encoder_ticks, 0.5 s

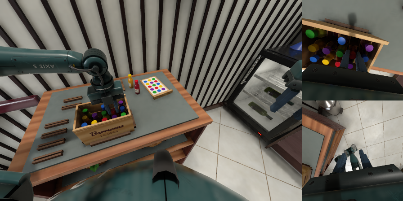R joints 140 77 -119 122 -70 102 -110, 335 -335 234, 0 0 -100, -43 -90 0, 40. L joints 106 49 -108 117 -83 80 -89, 398 189 107, 0 0 -100, 43 -90 0, 19. Torso joints 386. Base. Head 5 45. Camera 110 7 467, 70 6 -71, 9 -100 0
3646,2922,699,3438,1251,3208,795,40,3254,2608,816,3384,1100,2958,1037,19,386,0,0,2048,2105,2561

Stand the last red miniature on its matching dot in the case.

3647,2922,700,3438,1251,3209,795,40,3278,2606,825,3379,1128,2977,1032,23,386,0,0,2048,2103,2561
